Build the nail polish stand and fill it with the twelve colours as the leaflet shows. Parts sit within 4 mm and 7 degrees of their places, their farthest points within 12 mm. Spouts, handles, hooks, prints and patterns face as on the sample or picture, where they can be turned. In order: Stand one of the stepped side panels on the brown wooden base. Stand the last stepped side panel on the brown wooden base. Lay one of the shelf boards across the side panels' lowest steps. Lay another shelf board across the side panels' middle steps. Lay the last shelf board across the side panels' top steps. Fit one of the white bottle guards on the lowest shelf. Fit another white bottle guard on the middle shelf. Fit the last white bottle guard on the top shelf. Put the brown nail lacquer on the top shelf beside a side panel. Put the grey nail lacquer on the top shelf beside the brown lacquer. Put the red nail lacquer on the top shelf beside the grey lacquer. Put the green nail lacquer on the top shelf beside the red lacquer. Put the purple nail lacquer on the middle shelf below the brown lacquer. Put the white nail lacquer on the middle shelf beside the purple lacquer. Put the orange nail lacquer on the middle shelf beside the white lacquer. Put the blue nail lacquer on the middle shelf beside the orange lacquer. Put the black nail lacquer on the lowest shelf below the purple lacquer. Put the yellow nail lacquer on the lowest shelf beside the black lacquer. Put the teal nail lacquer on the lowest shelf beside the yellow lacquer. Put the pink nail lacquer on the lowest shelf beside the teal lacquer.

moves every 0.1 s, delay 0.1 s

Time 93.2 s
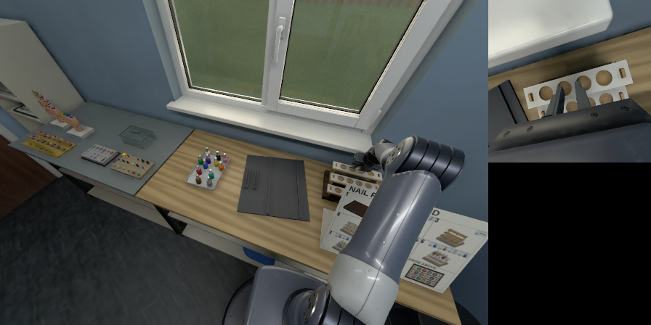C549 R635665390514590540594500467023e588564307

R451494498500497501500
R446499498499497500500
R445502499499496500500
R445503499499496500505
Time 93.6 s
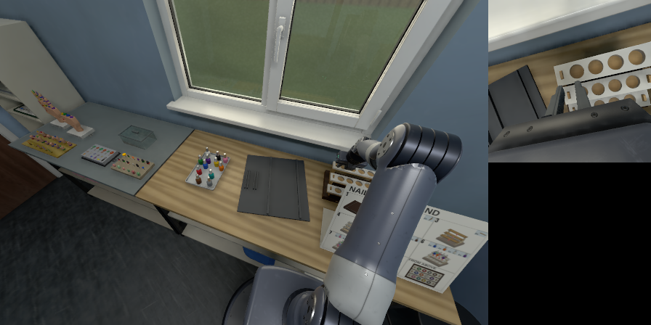C549 R615664390512591540596500471023e580558307

R446504498499497500500
R446503498500497501500
R446504498500496501500
R445503499499496500500
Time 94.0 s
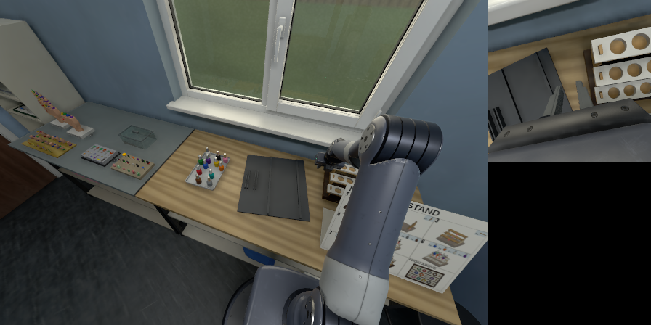C549 R589666389509591540597500476028e566552308

R445504499499497500500
R446504498499497501500
R446504498500496501500
R445503499500496501500
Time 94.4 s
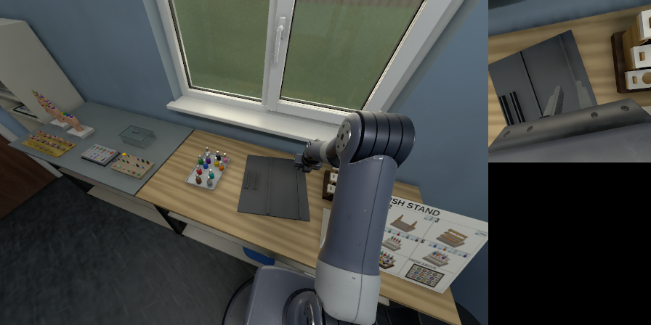C549 R565668388507592539598500481028e555551309

R445503499499497501500
R446504499499497500500
R447504498500496500500
R445504498500496501500
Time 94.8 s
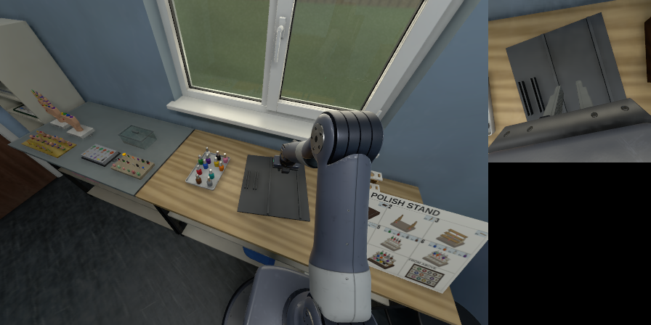C549 R541670388505592539599500486028e542551310

R445503498499496501500
R447504499499497500500
R447504499499497500500
R446503499500496501500
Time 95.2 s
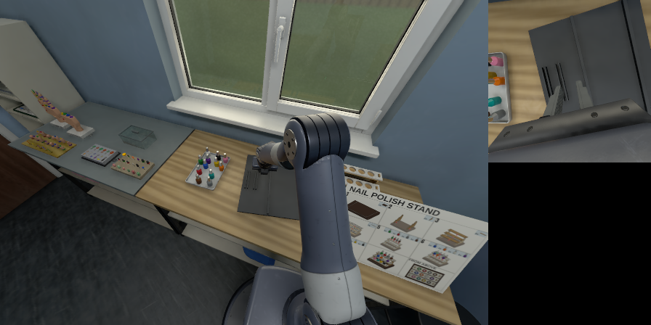C549 R520672387504593538600500491028e533553311

R447503498500496501500
R447504498499496500500
R446504498499497500500
R446504499500497501500
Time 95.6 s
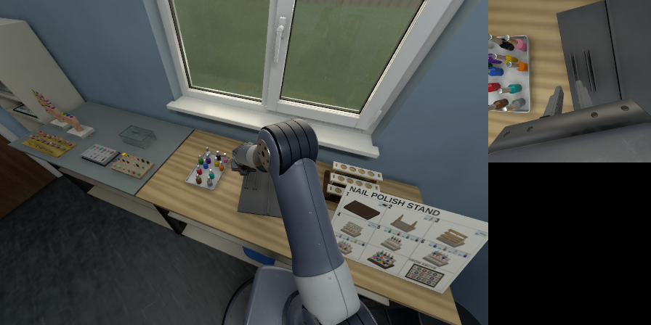C549 R496674387501593537600500496028e521558311

R447503499500496501500
R447503499499496500500
R446504498499497500500
R446504498500497501500
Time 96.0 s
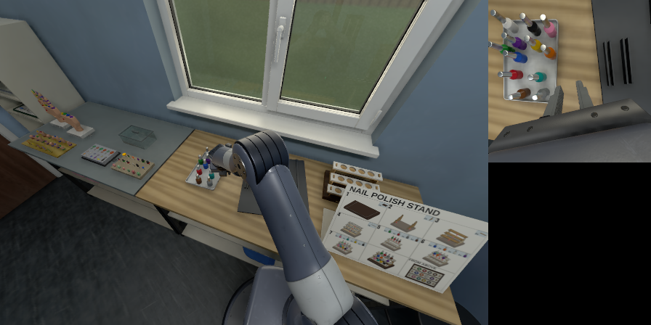C549 R469676386499594535600500502028e506567310

R446503499500496501500
R447503499500496500500
R449503499499497500500
R459502499499498500500
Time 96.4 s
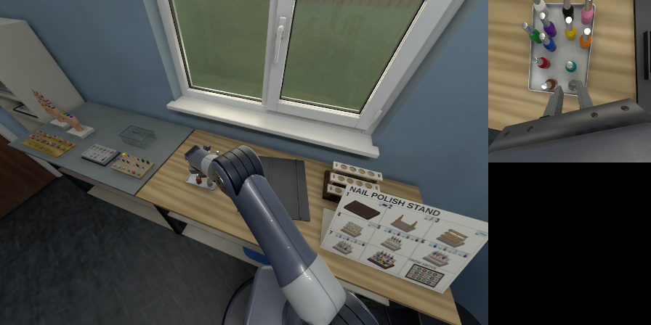C549 R449678385498594535600500506028e497575310

R470502499500498501500
R482501499
hold
hold
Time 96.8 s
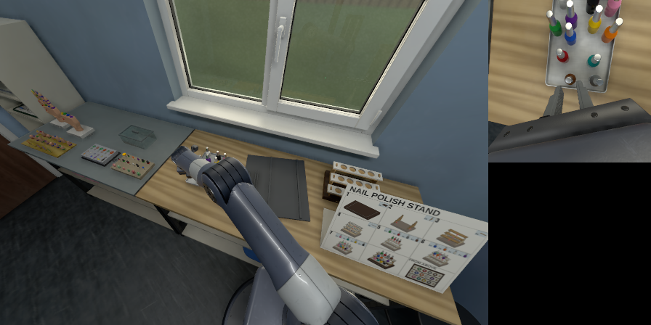C549 R437679385497594534600500508028e490584309

hold
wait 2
R502499500
hold
hold
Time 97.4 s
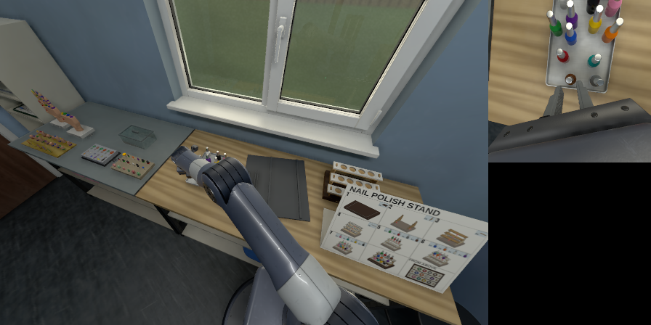C549 R437679385496594534600501508028e490584309

hold
R500507502
R500516505
R500520507
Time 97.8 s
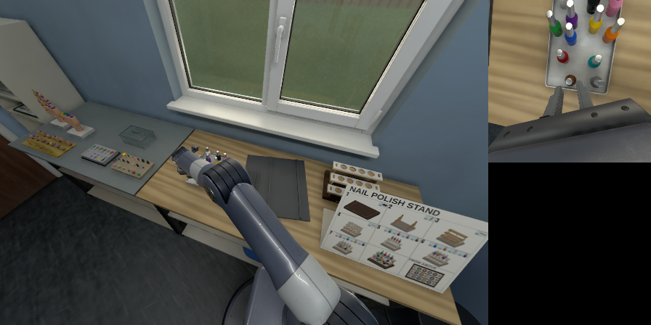C549 R437681386496594534600501508028e490586310

R500517506
R500510503
R500502500500499500481
hold
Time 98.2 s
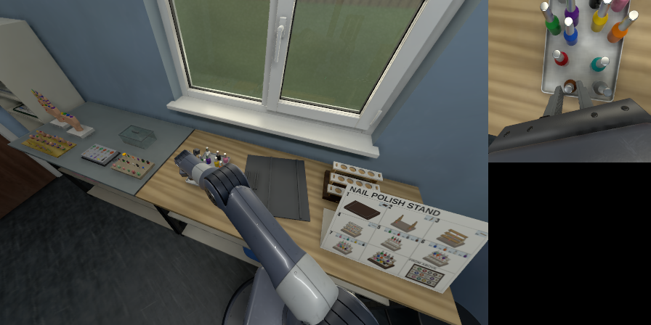C549 R437687389496594534600501509027e489593312

R501499499
hold
R501498499
R501489499
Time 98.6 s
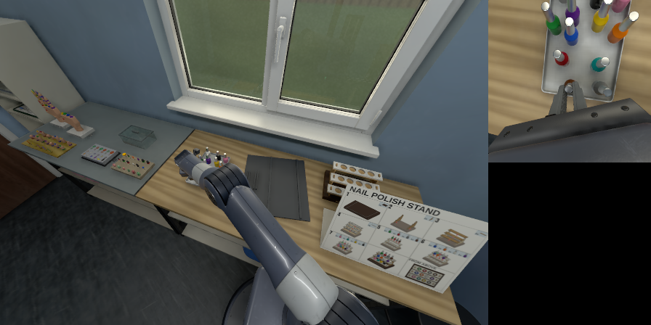C549 R437687388496594534600500509014e490593312

R502476499
R507463499500501500504
R516456499
R530457498500502500500
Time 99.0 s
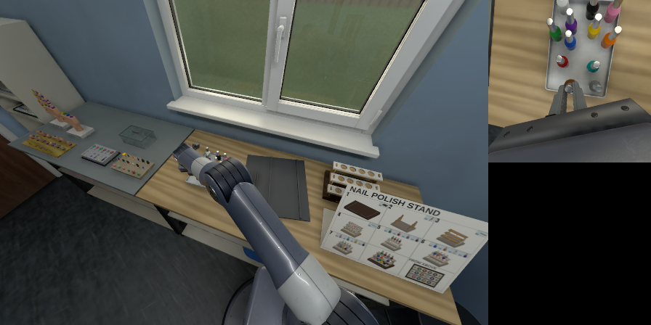C549 R440673388497594534600501508014e493582310

R544465497500503500500
R552478497500503500500
R556488498500503500500
R558494498500503500500
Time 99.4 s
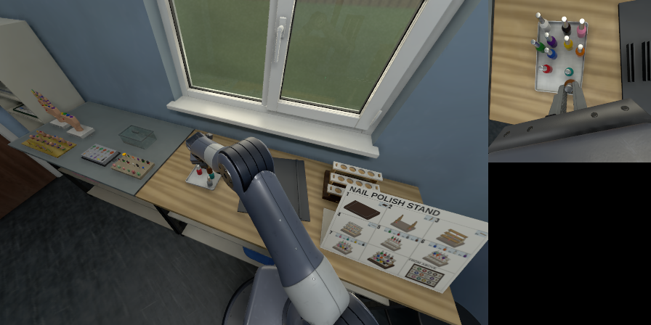C549 R461663388498594534600501504014e505564308

R558496497500503499500
R559497497500504499500
R558497497500504500500
R559497497500503500500
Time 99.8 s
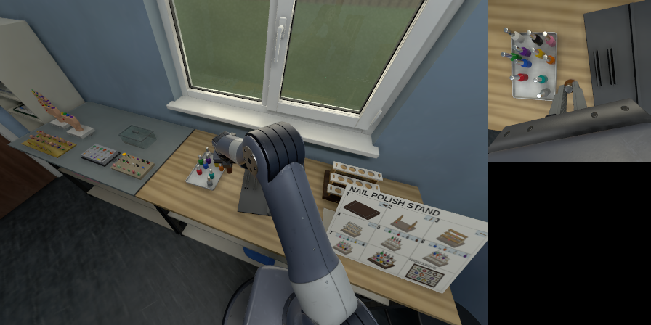C549 R483662388500594535600501500014e514557307

R558497497500503500500
R558497497500504500500
R558497497500504500500
R558497498500503499500
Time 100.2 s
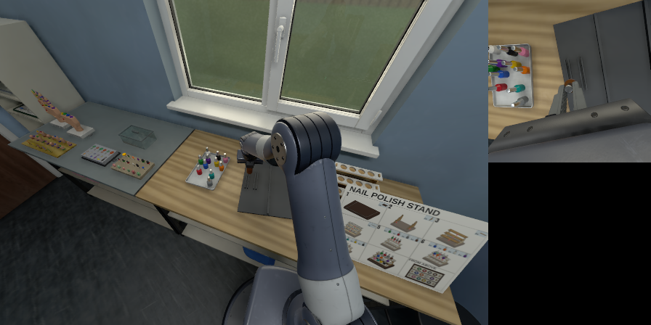C549 R509661387501594535600501494014e527550306

R558497498500503499500
R558497497500503500500
R557497497500504500500
R558497497500504499500
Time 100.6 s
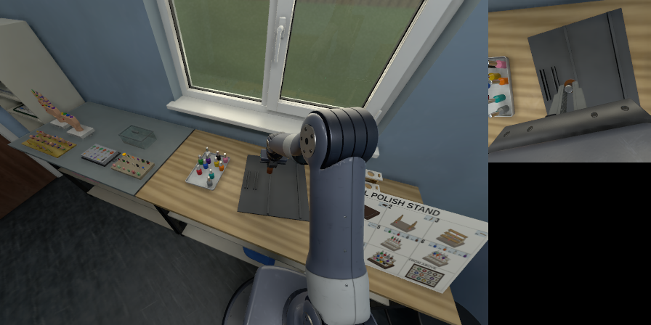C549 R537660387503594534599501489014e542547305

R558497497500503500500
R558497497500503500500
R558497497500504500500
R558497497500504499500
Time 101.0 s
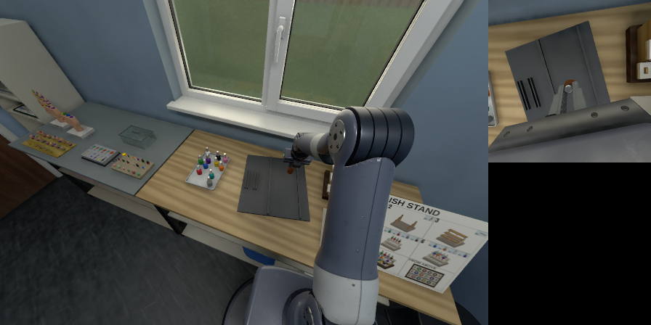C549 R559659386504594534599501485014e551546304

R559497497500503499500
R557497497500503500500
R558497497500504500500
R558497497500504499500
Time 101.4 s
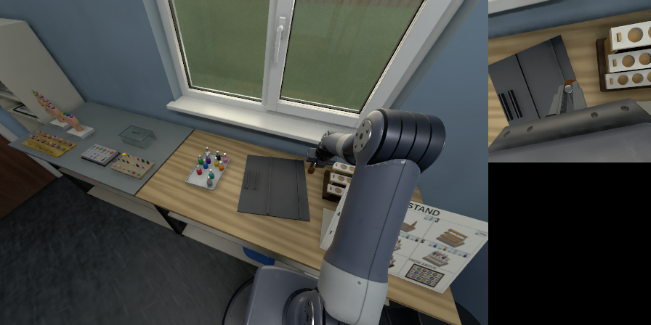C549 R588658386506594534598501479014e565548304

R558497498501503499500
R558497497501503500500
R558497497500504500500
R557497497500504500500
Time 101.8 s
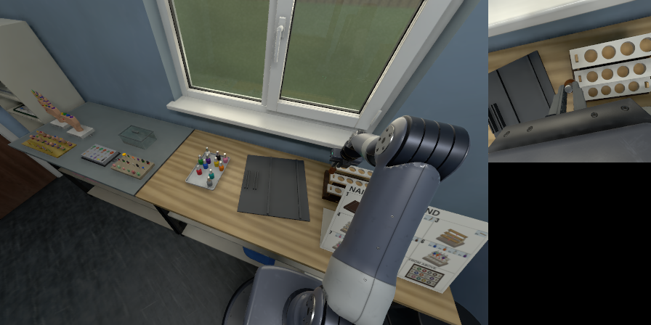C549 R610657385508594534597501475014e574551304

R558497497500503499500
R557497497500503499500
R557497497500504500500
R554497498500504500500
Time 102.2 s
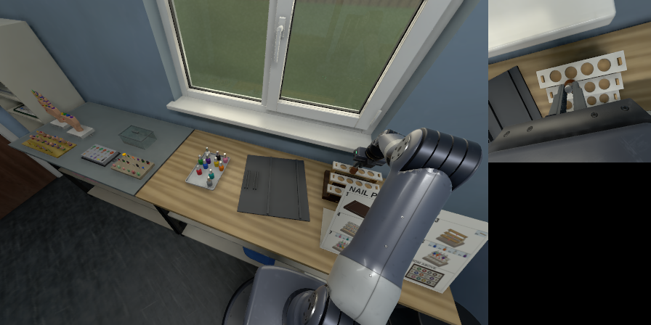C549 R635656385510594533595501470014e586558304

R549497498501503499500
R537497498501502499500
R525498498
R512498499
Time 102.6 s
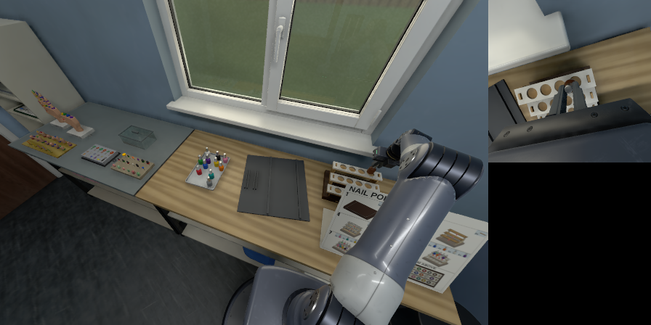C549 R654656384511594533594501467014e597568304

hold
hold
R499499499
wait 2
R499499499
R498499499
hold
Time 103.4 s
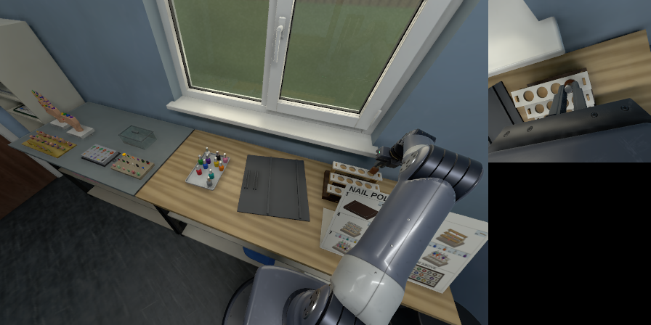C549 R656656384511594533594501466014e598569304

hold
hold
R499505499
R498510499
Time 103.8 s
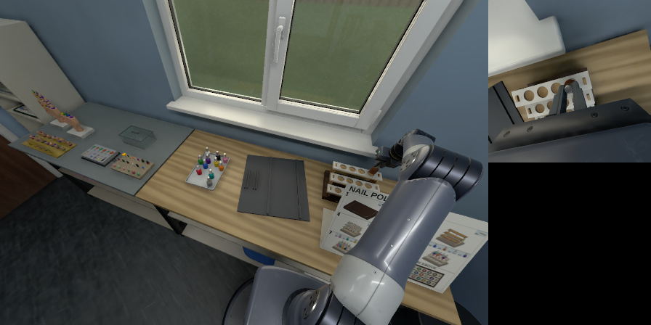C549 R655656384511594533594501466014e598570304

R498512499
R499509499
R500505499
R500501499500501500514
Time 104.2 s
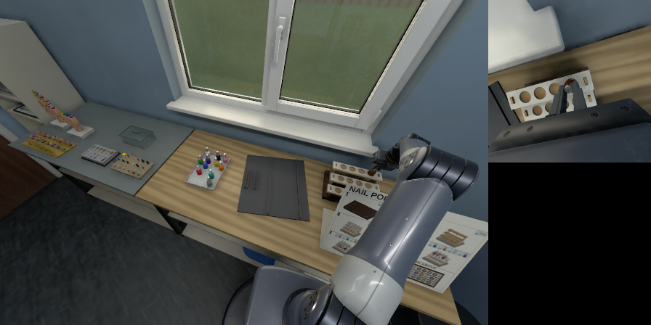C549 R655660384511594533594501466014e598571305

hold
hold
hold
R499497499
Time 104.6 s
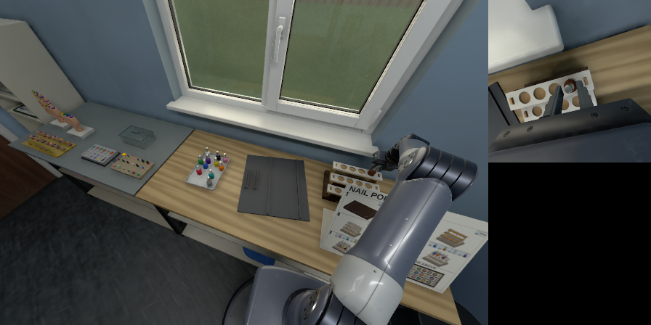C549 R655661384512594533594501466028e599571305

R499488499
R497478500
R488474500
R475477499
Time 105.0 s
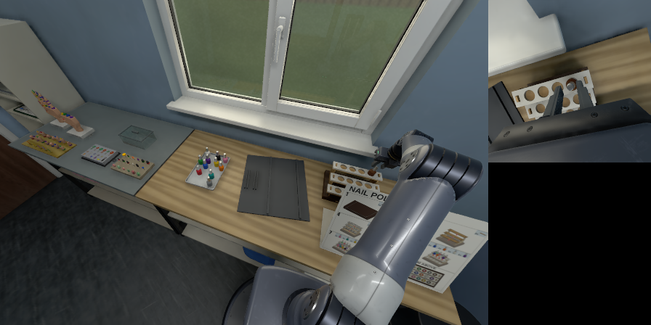C549 R653654384512594533594501466028e596567304

R460485499
R449494499
R444501499
R444504499
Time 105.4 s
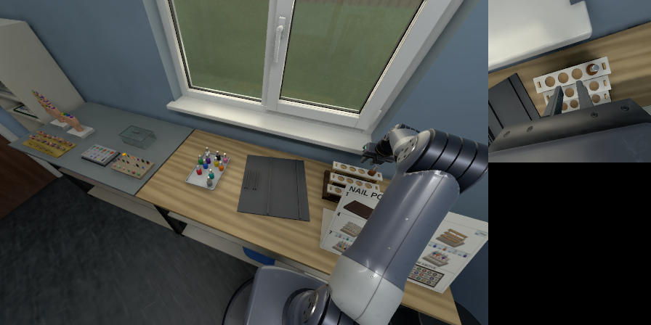C549 R633650384512594533594500466028e585555302

R444506499
R443507499
R444507499
R443507499
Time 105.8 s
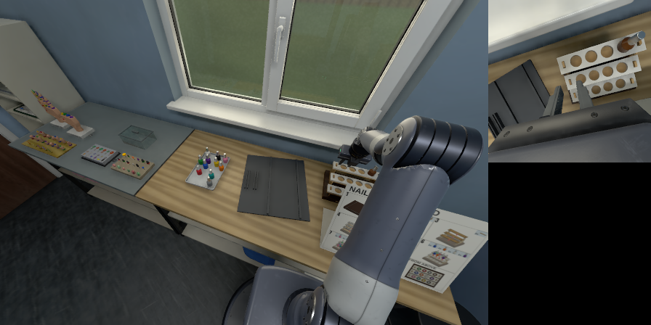C549 R611653384512594533594500465028e576550301

R444507499
R444507499
R445506499
R445506499
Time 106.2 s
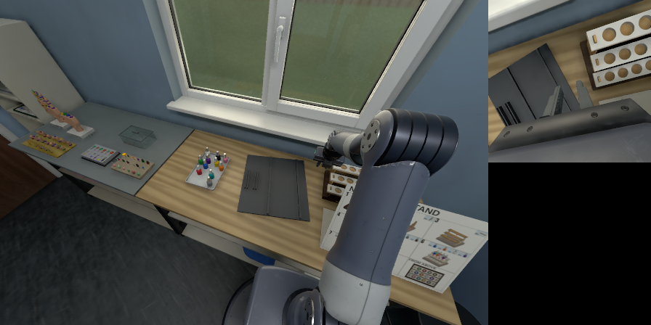C549 R587656384512594533594500465028e564546302

R444507499
R444507499
R445507499
R445506499
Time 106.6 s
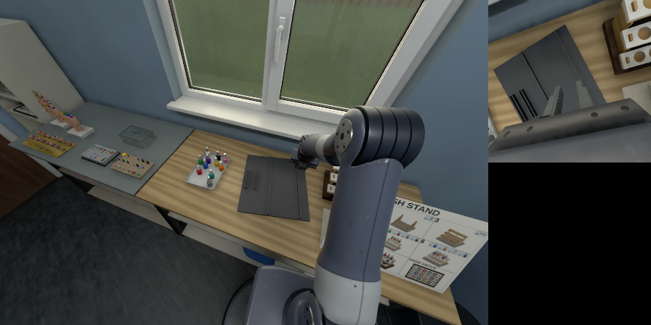C549 R562660383512594533594500465028e553545303

R445507499
R445507499
R445507499
R445507499
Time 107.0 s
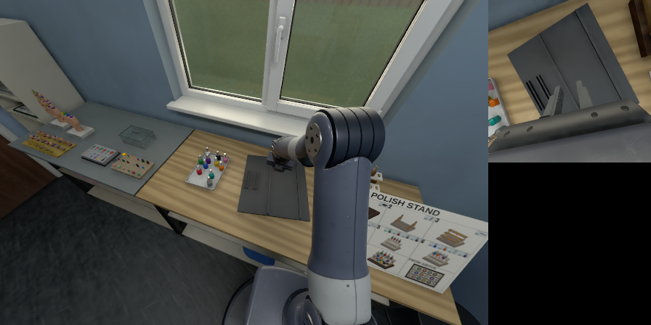C549 R535663383512594533594500465028e538547305

R445506499
R444507499500499501500
R445507500
R446507499
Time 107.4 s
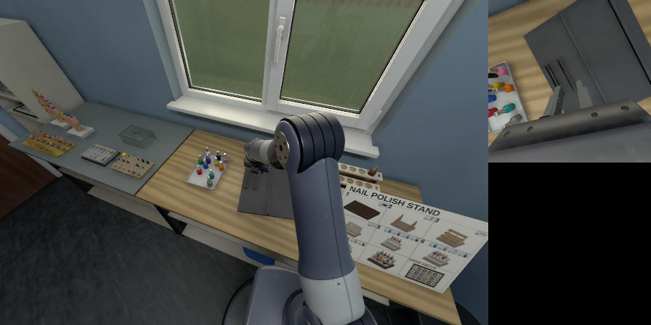C549 R513666383512594533594500466028e528550306

R445506499
R446506499
R445507499
R444507500
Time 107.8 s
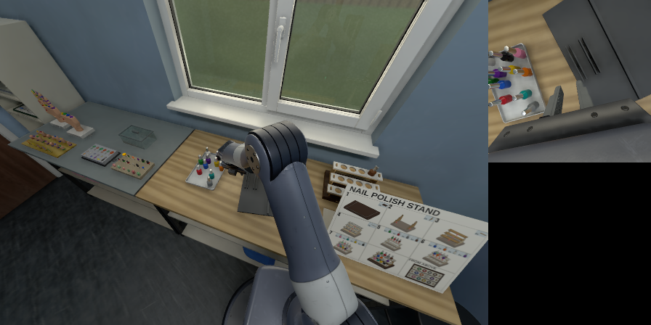C549 R486670382511594532594500466028e512559308

R444507500
R446507499
R447509499
R452511499
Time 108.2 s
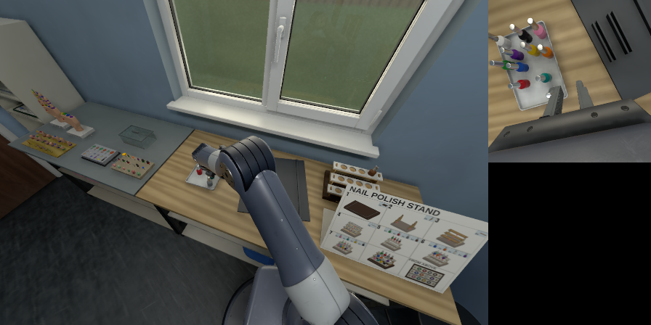C549 R465673382511594532594500466028e502567308

R464512500
R478511500
R491507500
R498501499
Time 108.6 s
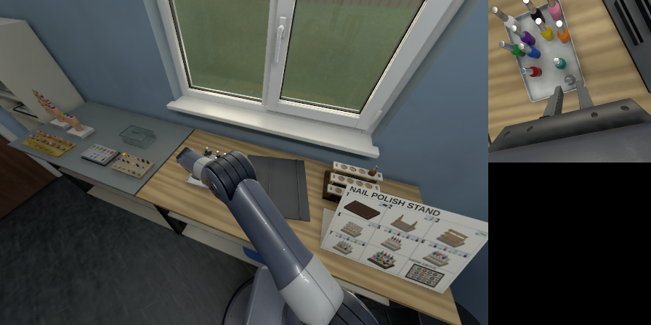C549 R451679382511594532594500466028e493579308

hold
hold
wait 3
R502499499
hold
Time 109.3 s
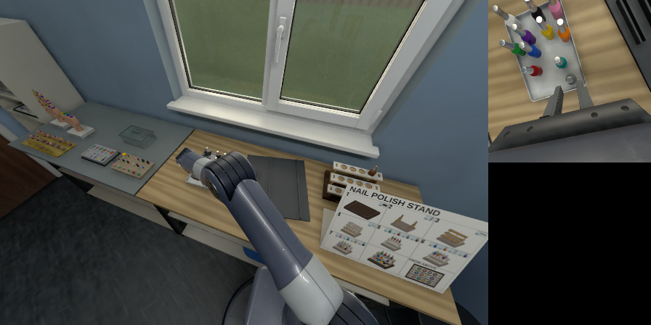C549 R451678382511594532594501466028e493578308

hold
hold
R502509503
R503518506
R504521507
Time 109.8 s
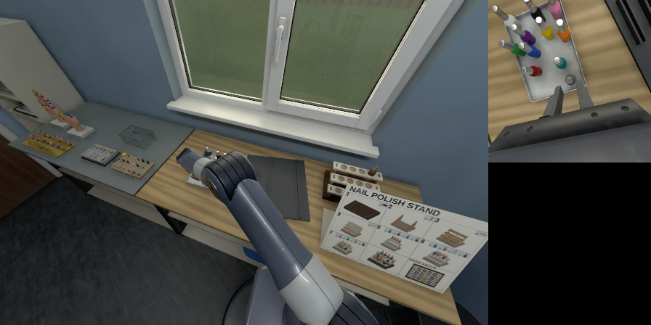C549 R451680382511594532594501466028e493580309

R503516506
R502509503
hold
hold
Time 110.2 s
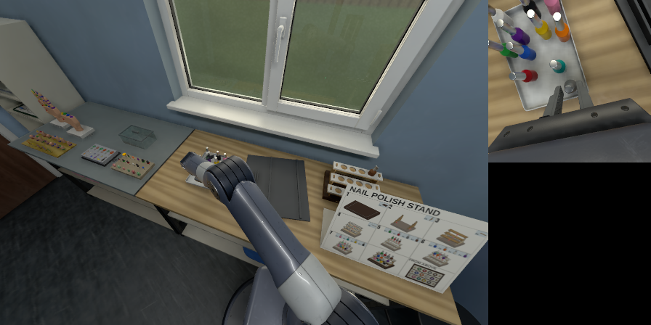C549 R452687385511594532594501466028e492586311

R501499499500501500481
hold
R501499499500500500500
hold
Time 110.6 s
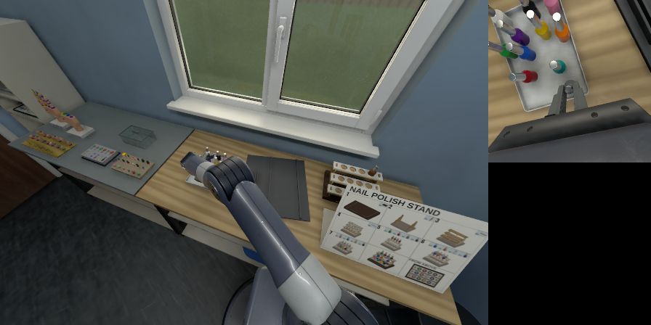C549 R453687385511594532594501465015e492586311

R501497499
R501488499
R502477499
R507464499
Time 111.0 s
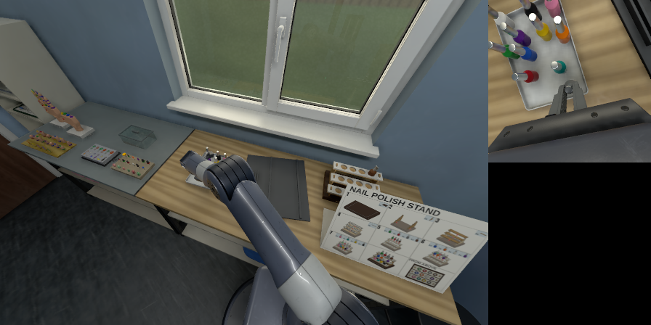C549 R453684385511594532594501466014e493584311

R515457499
R528458499
R539467499
R548477500
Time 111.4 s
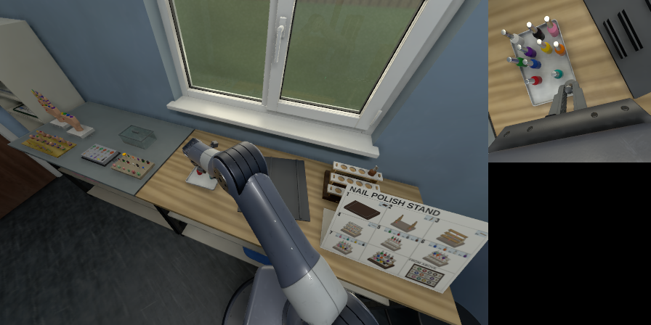C549 R461667385511594532594501466014e498571308

R553486499
R554493499
R554496499
R554497499
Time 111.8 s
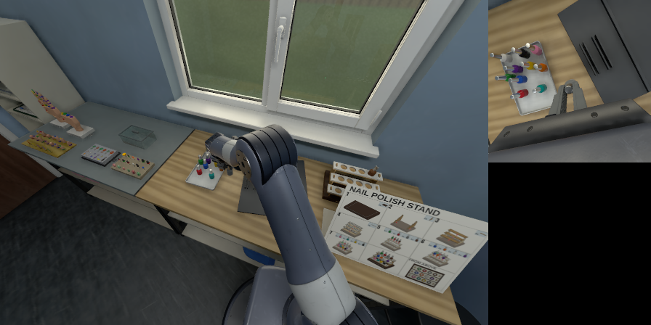C549 R487662385511594532594501466014e514557306

R554497499
R555497499
R555497499
R555496500
